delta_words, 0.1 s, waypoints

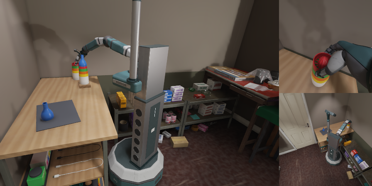R -679 426 1704, -47 87 -16, -33 0 95, 70, tips 15 3 125, 21 87 126, 4 89 125. Base. Camera 1403, 2 40 92, 100 -6 0

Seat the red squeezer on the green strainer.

R down 2 tipaway 0 close 2t500499500i500501500m500500500 B500500500
